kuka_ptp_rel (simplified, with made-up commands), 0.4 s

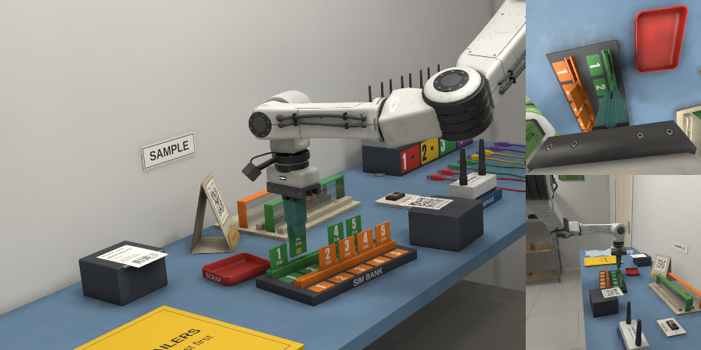R joints -101 62 88 83 -62 -88 106, 623 404 91, 0 0 -100, 100 4 0, 2. Torso joints 519. Base. Camera -553 1436 607, 75 -61 -25, -65 -76 -8

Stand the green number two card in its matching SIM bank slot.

PTP_REL {A1 0.10, A2 -0.73, A3 0.38, A4 -0.82, A5 0.65, A6 0.82, A7 0.41}
GRIP(0.2)
